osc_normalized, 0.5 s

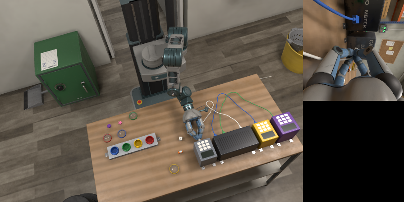R 620 100 823, 95 0 -31, 22 -71 67, 0, tips 0 -10 156, 9 0 156, 0 8 155, -12 0 156. Base. Camera 1169 -155 2186, -53 4 -84, 26 96 -12

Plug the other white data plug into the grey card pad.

[0.090, -0.007, 0.009, 0.000, 0.000, 0.000, 1.00, 0.000, -0.013, 0.006, 0.020, 0.000, 0.007, 0.000, 0.018, 0.008, -0.010, 0.000, 0.008, -0.002, 0.000, 0.001]
